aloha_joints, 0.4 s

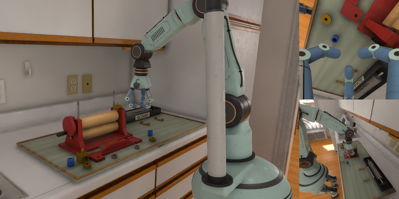R joints -4 4 116 -1 54 5, 386 29 147, 0 0 -100, 100 0 0, 35, tips 0 -26 133, 22 13 132, -22 13 133. Torso joints 292. Base. Camera -379 868 426, 63 -75 -21, -76 -65 4
[-0.076, 0.074, 2.020, -0.010, 0.934, 0.083, 0.25, 0.000, -0.026, 0.133, 0.022, 0.013, 0.132, -0.022, 0.013, 0.133, 0.292, 0.000, 0.000, 0.000]

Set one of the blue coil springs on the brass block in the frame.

[-0.002, 0.116, 2.214, 0.001, 0.698, -0.005, 0.25, 0.000, -0.026, 0.133, 0.022, 0.013, 0.132, -0.022, 0.013, 0.133, 0.292, 0.000, 0.000, 0.000]
